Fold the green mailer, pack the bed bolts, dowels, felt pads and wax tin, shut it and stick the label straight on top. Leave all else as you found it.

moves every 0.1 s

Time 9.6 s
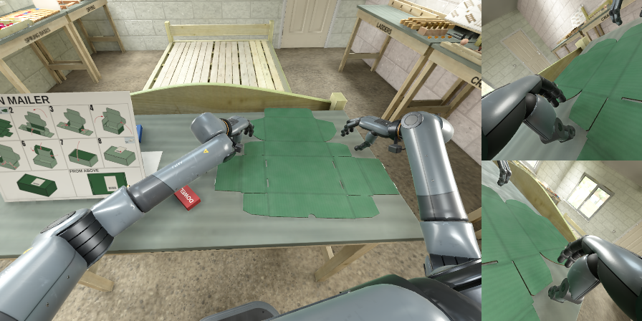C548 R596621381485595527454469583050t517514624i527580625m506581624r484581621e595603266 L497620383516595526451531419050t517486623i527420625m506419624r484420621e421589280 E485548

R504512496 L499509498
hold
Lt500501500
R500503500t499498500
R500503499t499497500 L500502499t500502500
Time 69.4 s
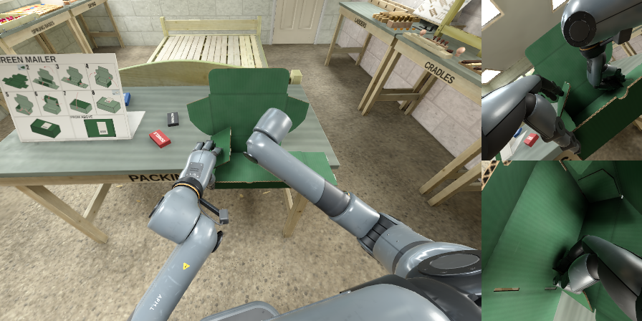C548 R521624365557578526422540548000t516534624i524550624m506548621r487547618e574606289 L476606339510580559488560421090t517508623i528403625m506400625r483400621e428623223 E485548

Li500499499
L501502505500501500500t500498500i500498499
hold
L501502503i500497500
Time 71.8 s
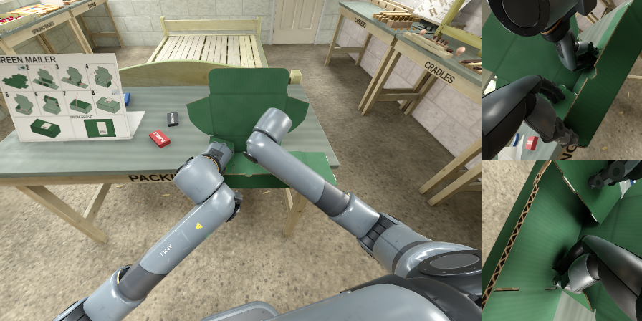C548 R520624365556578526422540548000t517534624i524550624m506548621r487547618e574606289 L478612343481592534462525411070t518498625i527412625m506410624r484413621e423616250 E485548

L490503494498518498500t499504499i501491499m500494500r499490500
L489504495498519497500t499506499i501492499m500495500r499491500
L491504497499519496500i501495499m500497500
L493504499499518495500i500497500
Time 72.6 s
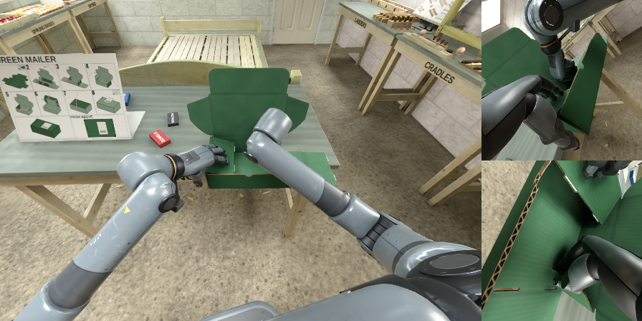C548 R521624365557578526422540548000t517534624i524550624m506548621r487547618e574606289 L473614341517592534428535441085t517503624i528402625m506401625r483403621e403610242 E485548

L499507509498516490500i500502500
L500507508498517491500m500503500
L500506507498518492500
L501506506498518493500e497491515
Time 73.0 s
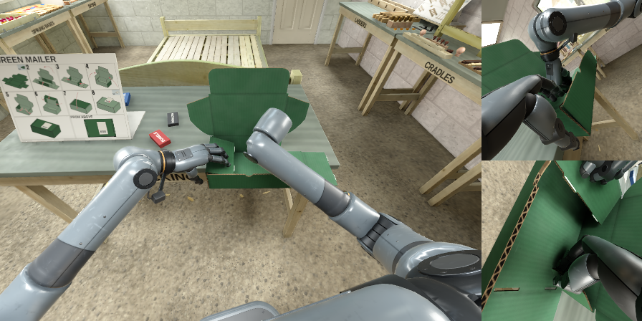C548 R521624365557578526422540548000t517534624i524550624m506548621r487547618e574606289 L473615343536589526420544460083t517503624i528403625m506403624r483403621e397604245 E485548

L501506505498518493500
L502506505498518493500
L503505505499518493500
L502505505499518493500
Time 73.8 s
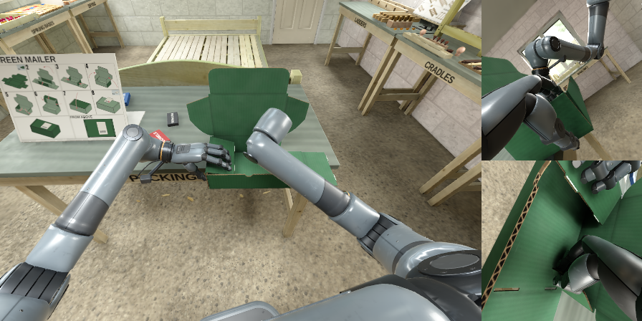C548 R521624365556578526422540548000t517534624i524550624m506548621r487547618e574606289 L475617345560580502420560498083t517503624i528403625m506404625r483403621e405600262 E485548

hold
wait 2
Lm500500499
L501502502t500496500i500504500m500499499r500504500
L502500503i500505500r500505500
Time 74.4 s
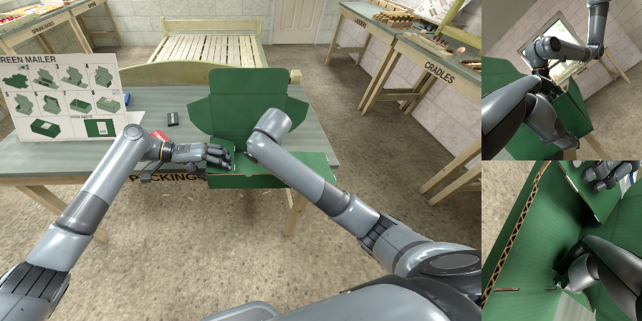C548 R521624365557578526422540548000t517534624i524550624m506548621r487547618e574606289 L475617345560580502420560498084t517503624i528403625m506403625r483403621e405600262 E485548

L502499503500501500500t500496500i500499500m500499500r500505500
Lt500496500i500498500r500505500
Lt500496500r500505500
Lt500498500i500502500m500501500r500501500
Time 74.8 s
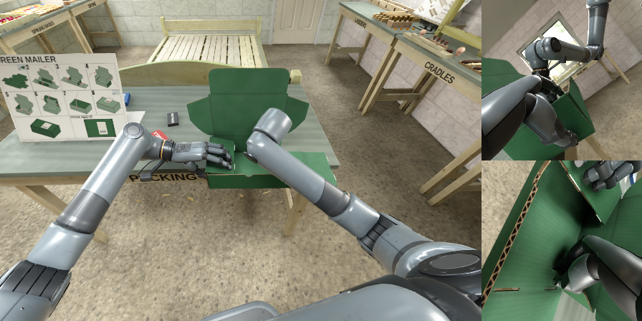C548 R521624365557578526422540548000t517534624i524550624m506548621r487547618e574606289 L475616345560580501420560499079t517498624i528403625m506402624r483408621e405600263 E485548

L501502502499500501500t500494501i500505501m500503501r500501500
L500503503499500504500t500493500m500503500
L500504503500500506500
L500504502500500507500t500495500i500503500r500502500
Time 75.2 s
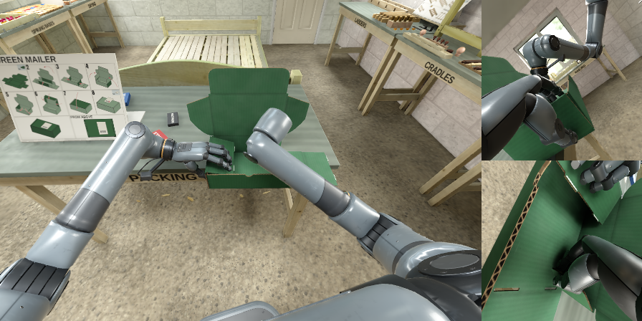C548 R521624365557578526422540548000t517534624i524550624m506548621r487547618e574606289 L475617345556583501417556499074t517495624i528406625m506405625r483409621e404599264 E485548

L501504502499500507500t500495500i500504500m500502500r500502500
L501504502499500507500i500505500m500503500r500503500
L500504502500500507500t500496500i500505500
L499505503500500507500t500496500i500505500m500503500r500503500
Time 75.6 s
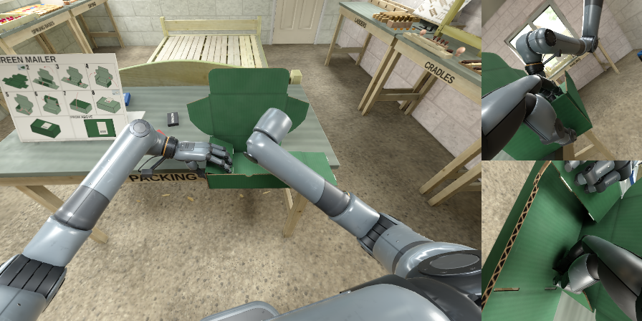C548 R521624365557578526422540548000t517534624i524550624m506548621r487547618e574606289 L475618345547588501412547499067t517492624i528409625m506407625r484411621e403597265 E485548

L499504503499500507500t500495500i500505500m500503500r500502500
L499504502499500507500t500495500i500505500m500503500
L499504502500500507500t500496500i500505500m500503500r500501500
L499504503500500507500t500496500i500505500m500503500r500501500
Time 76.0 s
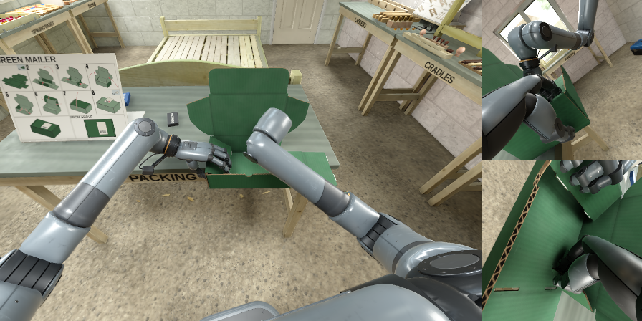C548 R521624365557578526422540548000t517534624i524550624m506548621r487547618e574606289 L474619345538592501408538498059t517487624i527411625m506410625r484413621e402595266 E485548

L499504503499500507500t500497500i500506500m500504500
L499504502499500507500t500497500r500501500
L499504502500500507500t500497499i500506500m500504500r500501500
L499503502500500508500t500497499i500506500r500501500
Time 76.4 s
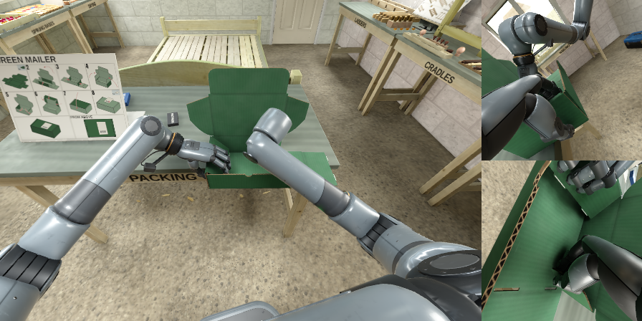C548 R521624365557578526422540548000t517534624i524550624m506548621r487547618e574606289 L473620345529596501404529498052t517483624i527415625m506414624r484414621e402593268 E485548

Lt500497500m500503500r500501500
Lt500497500i500505500m500503500r500501500
L499502503i500505500m500503500r500501500
Lt500498500i500506500m500503500
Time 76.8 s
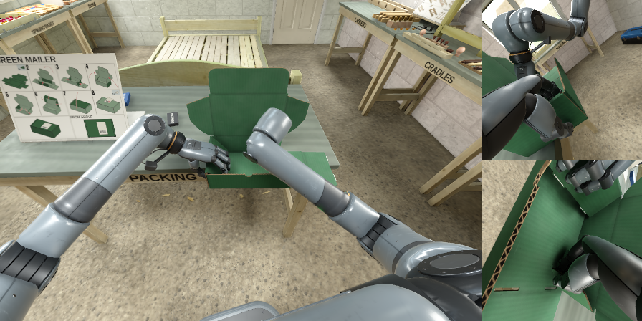C548 R520624365557578526422540548000t517534624i524550624m506548621r487547618e574606289 L473620345524597501403524498046t517479623i527417625m506417625r484415621e401592268 E485548

Lt500498500m500503500r500501500
R500502502500500500500 Lt500498500m500503500
Lt500497500i500505500m500503500
Lt500495499i500505499m500503499r500501500
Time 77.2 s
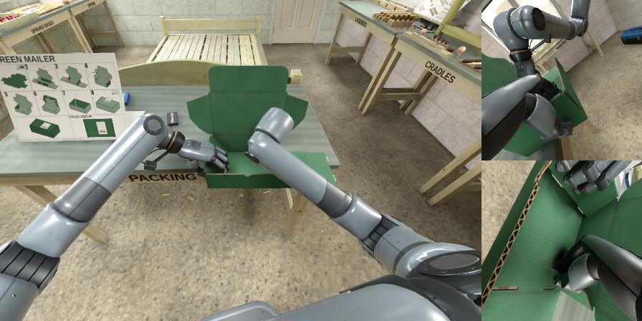C548 R520623365555579528421538548000t517535624i524551624m506548621r487548619e574606288 L472620345524597500403524498043t517479623i527420625m506419625r484416621e401591268 E485548

L501501500t501493499i500506500
Lt501492499m500503500r500502500
Lt501491499i500506500m500503500
R501508499497500497500 L501501500t501490498i500507499m500503500r500502500
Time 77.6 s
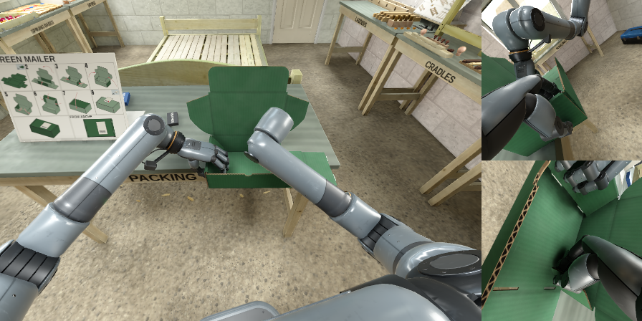C548 R520624365555579527421538549000t517536624i524552624m506548621r487549619e574606288 L473620345524597500403524498040t517478623i526422625m506421625r484417621e401591268 E485548

R503516497494501494500 L501501499500500501500t501488498i499508499m500504500r500502500
R504521495493501493500 L500501499500500503500t501487497m500504499
L500501500500500506500t502486497i499508499m500504499r500502500
R504520497 L500501502499500508500t502486497i499508499m500504500r500502500
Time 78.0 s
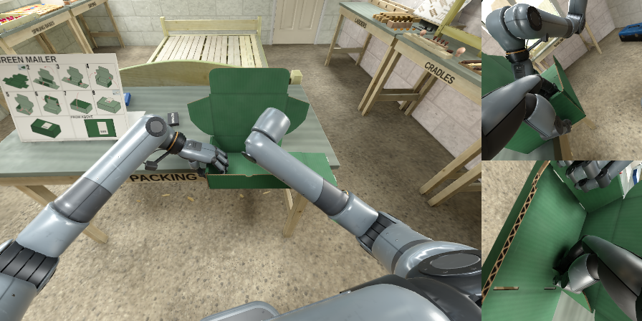C548 R521624365558577525423542548000t517535624i524551624m506548621r487547618e574606290 L472621345519598501402519498031t516473623i526426625m506425624r484419621e401591269 E485548

L500500503499500509500t502486496i499509498m500505499r500502500
L501500502500500510500t502485496i499509498m500505499r500502500
L501501502500500512500t502485496i499509498m500505499r500502500
L502501502499500513500t502485496r500503500
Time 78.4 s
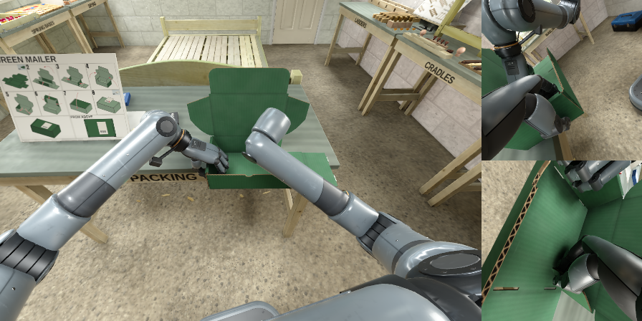C548 R521624365558577526423542548000t517535624i524551624m506548621r487547618e574606289 L471621344504600500400504498022t516469622i526430624m506430623r485422621e401587272 E485548

L502504502499500512500t503484495i499510498
L502506502500500509500t503482494i499511498m500504499r500503500
L502507502t503480494m500505500r500503500
L501508502t503479493r500503500
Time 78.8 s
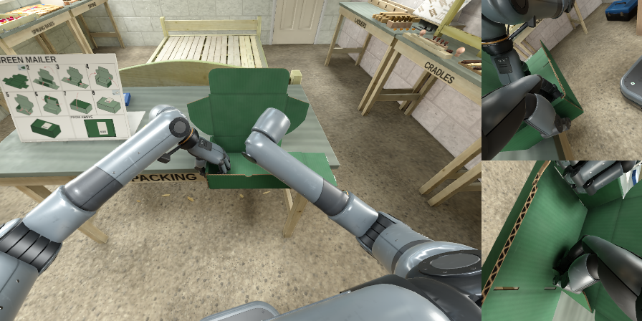C548 R521624365558577526423542548000t517535624i524551624m506548621r487547618e574606290 L472621345492600501400492498022t516470623i525432624m506431623r485425621e403585275 E485548

Lt503477492i499510498r500503500
Lt504475491r500503500
Lt504474490i499511497r500503500
Lt504473489m500504499r500503500
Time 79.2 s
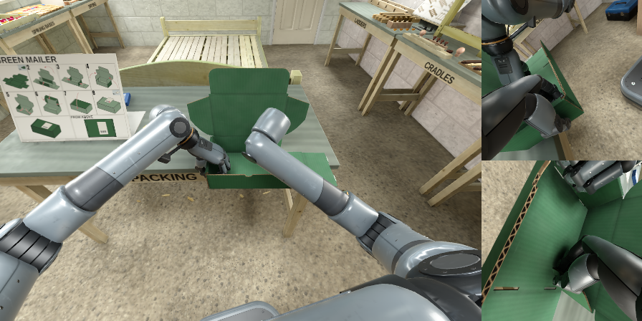C548 R521624365558577526423542548000t517535624i524551624m506548621r487547618e574606290 L472621345493600501400493498022t516470623i525432624m506432623r485429621e403585275 E485548

L499508503499500498500r500503499
L497507503499500490500t504473489i499511497r500503499
L496507502499500484500
L496507502499500481500
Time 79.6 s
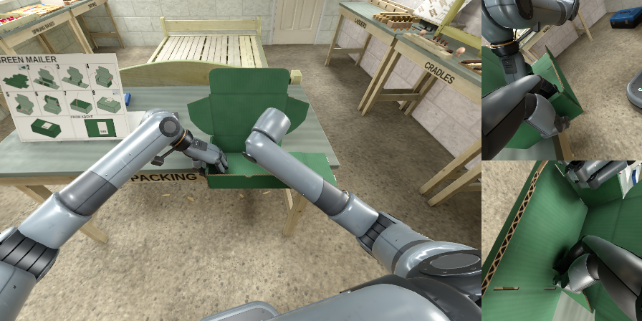C548 R521624365558577526423542548000t517535624i524551624m506548621r487547618e574606290 L471622345506600501400506498017t516466622i525433623m506432623r485432620e401588272 E485548

L497507503500500481500t504478491i499512497m500505499r500502500
L498506502500500480500
L499505502500500483500t503483493r500503500
Lt503484494r500504499
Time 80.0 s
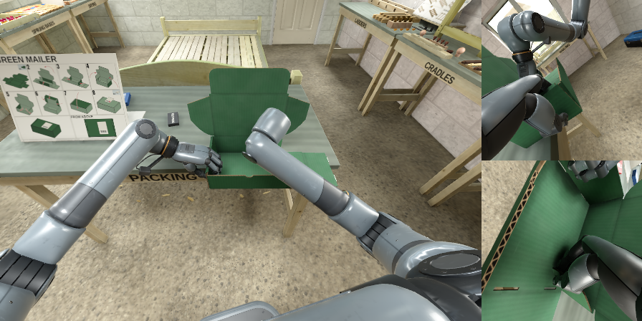C548 R521624365558577526423542548000t517534624i524551624m506548621r487547618e574606289 L470622345530595501405530498010t517461620i525436623m506434623r486433620e401594265 E485548

Lt503483494i499512497m500505499
Lr500504499
L503504503499500498500t504483494i499511497
hold
hold
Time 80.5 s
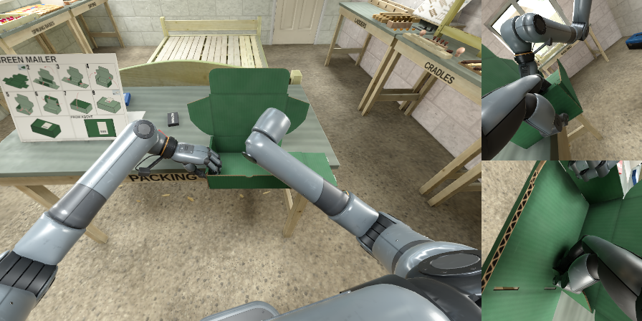C548 R521624365558577526423542548000t517535624i524551624m506548621r487547618e574606290 L470622345533594501406533498009t517462620i525437624m506436623r486435620e401594265 E485548

L502503504492503499500t503484494i500509497
L502502505484505501500t503486496i500507498m500503499
L502502506481505501500t503488497i500506498m500502499r500502500
L502502505481505501500t503490497i500506498
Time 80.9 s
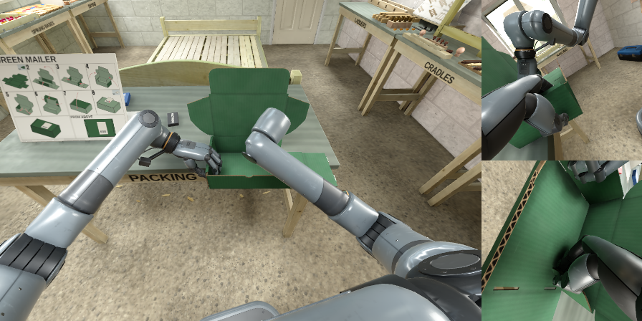C548 R521624365558577526423542548000t517535624i524551624m506548621r487547618e574606289 L469622345530594484405530498009t517462621i525436624m506436623r486435620e405590273 E485548

L502502505481506502500i500506498m500501499
L502501505480506503500t503491497i500506498
L502501505480505503500t503490497i500508498m500503500
L501501504482505502500i500508498
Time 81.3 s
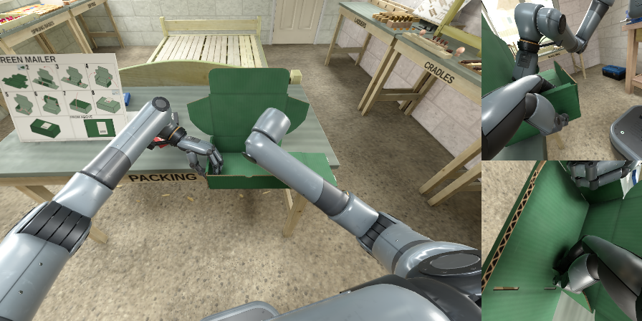C548 R521624365558577526423542548000t517535624i524551624m506548621r487547618e574606289 L469621345524587457403526498010t516462622i525436624m506436623r486436620e415582284 E485548

L501506503488503501500i500507498r500501500
L501513502t503488496i500507498
L501516502t503487496i499509498
L500518502493500502500
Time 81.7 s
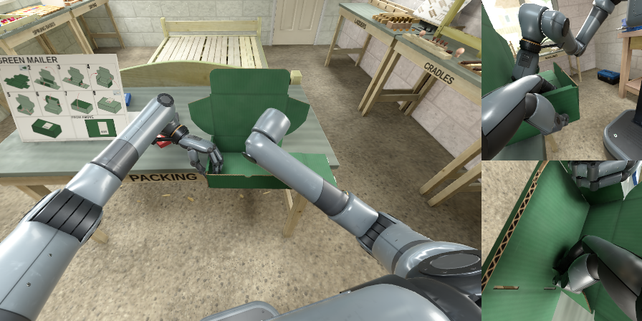C548 R521625366558577526423542548000t517534624i524551624m506547621r487548619e574606290 L469621346523585453403526500009t517462622i525437624m506437623r486437620e419580287 E485548

L500518501m500502500
L501518501491500502500
hold
R504520500
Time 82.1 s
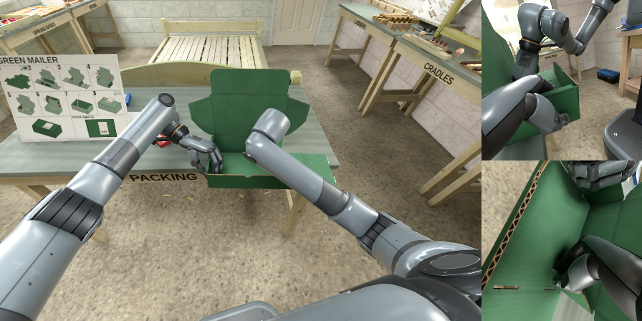C548 R521625366558577526423542548000t517534624i524551624m506547621r487548619e574606291 L469621347523586454403526500009t517462622i525437625m506437624r486437620e419580288 E485548

hold
L501520501t501490497i499507498
L501523501t501491497m500501500
Lt501492498i500506498
hold
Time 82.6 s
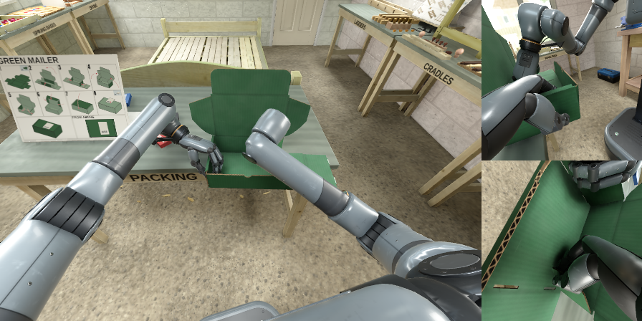C548 R521625366558577525423542548000t517534624i524551624m506547621r487548619e574606291 L469621347523586455403526501009t518462622i525437624m506437624r486437620e420579289 E485548

hold
R503520502 Lt501485495i499510497m500503499
Lt502478490i499514495m500506498r500502500
Lt503477490i499515495
hold
Lr500502499
Lr500503499
L501521500490499502500
L501516501495500501500
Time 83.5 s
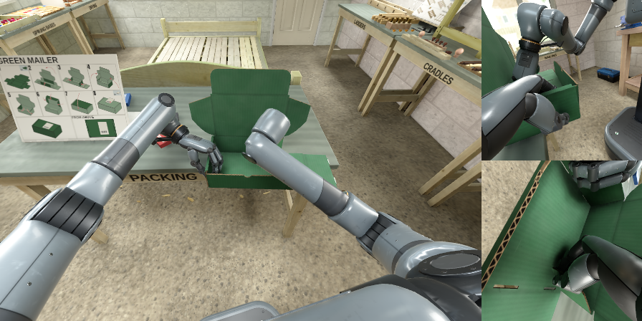C548 R521624366558577525423542548000t517534624i524551624m506547621r487548619e574606291 L469621347522587456403526501008t518461622i525437624m506437624r486438620e419580288 E485548

R503520502 L501510502500501499500
L500507502502499497500
L501505501503498496500
L501503501504497494500
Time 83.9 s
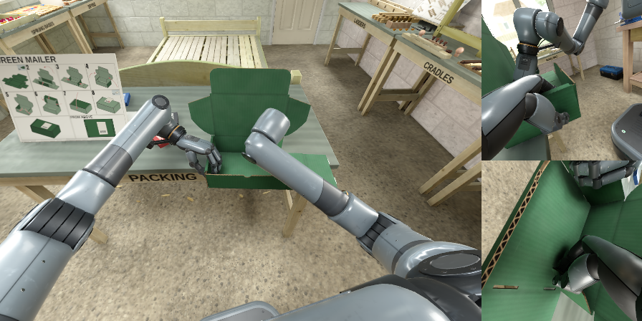C548 R521624365558577525423542548000t517534624i524550624m506547621r487547618e574606290 L469621346526589462404529503005t518460622i525439624m506439623r486439620e415583284 E485548

L501501502505497494500e487507490
R504519502 L501501502504498495500i499512496m500502499r500501500
Lt502478490
hold
hold
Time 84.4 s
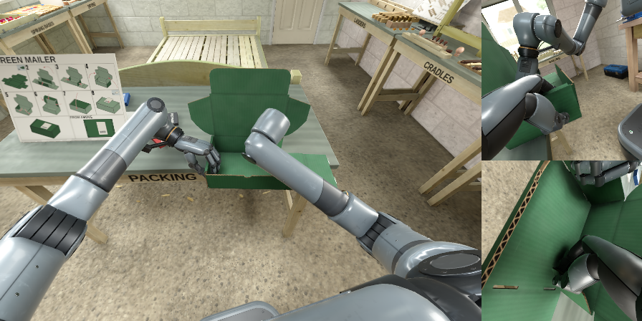C548 R520624365558577525423542548000t517534624i524550624m506547621r487547618e574606290 L469621346529589466405532502005t518461622i525439624m506440623r486440620e412584281 E485548

L501504503495501502500
L501507504490503506500
L501512504487503506500
L500516503487503505500
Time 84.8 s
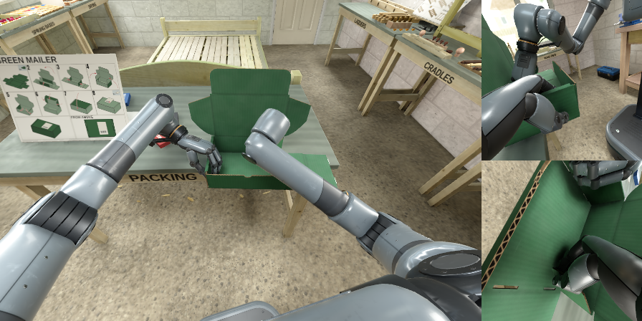C548 R521625365558577525423542548000t517534624i524551624m506547621r487547618e574606290 L468621346521587455403525502004t517459621i525438624m506439623r486440620e418579287 E485548

L500517502491502503500
Lt503478490i499516494m500506498r500501500
hold
R503519502 L500516501
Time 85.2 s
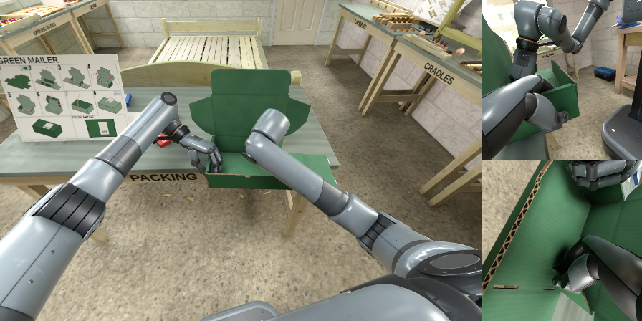C548 R521625366558577525423542548000t517534624i524551624m506547621r487548619e574606291 L468621347520587454403524504004t518458621i525437624m506439623r486440620e420578289 E485548

L500516501491500502500
hold
R504519502 L501509502494499502500t501489496i499508498m500503499
L502495502497498503500t500500499i500501500m500501500r500501500
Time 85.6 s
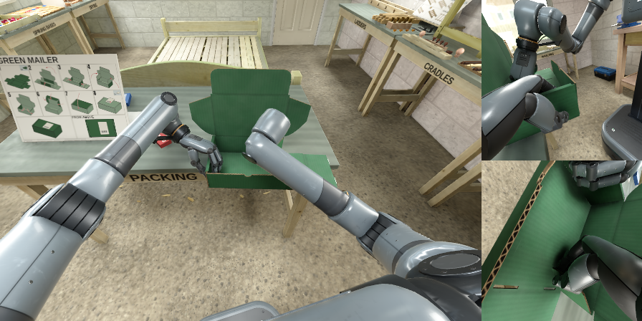C548 R521625365558577525423542548000t517534624i524551624m506547621r487548619e574606290 L468621347519587455403523504004t518458621i525437625m506439623r486440620e420578288 E485548

R505518502496502499500 L503485502502498504500t500501500i500499500m500499500r500499500
R506518502498503504500 L503480501509497504500t500501500i500498500m500498500r500498500
R506517501499503507500 L502477500513496503500t501499499i500497500m500497500r500497500
R506517501500504508500 L503472501514495503500t501499499i500497500m500497500r500497500e473498487
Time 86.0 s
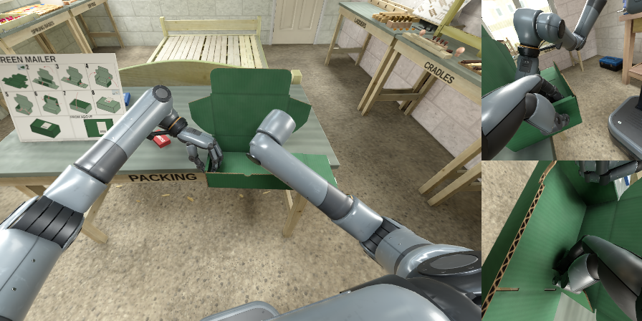C548 R521624365553581526421535551000t517534624i524550624m506547621r487548619e575607287 L469613346516593468402517502011t517464622i525435625m506437624r486438620e410580283 E485548

R506517501500504509500 L507468504515494503500t501510500i501492500m500491500r499491500
R506517501500504510500 L512468507515494503500t500520501i501487500m500486501r499486501
R506517501501504510500 L522476513513494504500t500528500i502483500m500485501r499487501
R505517501501503510500 L534488521509493505500t499523501i502483500m500483501r499483501
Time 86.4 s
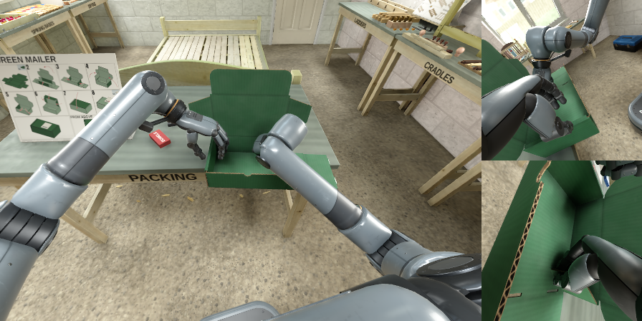C548 R522624365542586529420520556000t516535624i524549623m506548621r487548619e578610280 L474600349512599491401512496044t518482623i526422625m506423624r485424621e404577281 E485548

R505517501501503510500 L542501525506494506500t499518500i502483500m500482500r498481500
R505518502501503510500 L543509527506495507500t499511501i501488500m500486500
R504518502502503511500 L535522523504496506500t500506500i501495500m500493500
R504518502502503511500 L520538516502498505500m500498500r500497500
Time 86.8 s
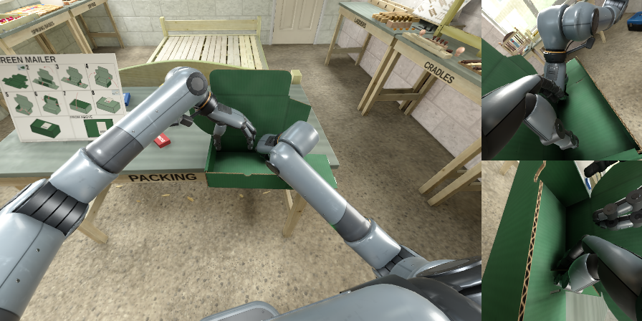C548 R522624364531589532420506560000t515536624i524549623m506549621r487549619e579613272 L489601358505600499401504490079t516501624i528405625m506406625r483407621e416574288 E485548

R504518502501502508500 L508551510r500499500
L503555506500499502500
L502547504
L501533503
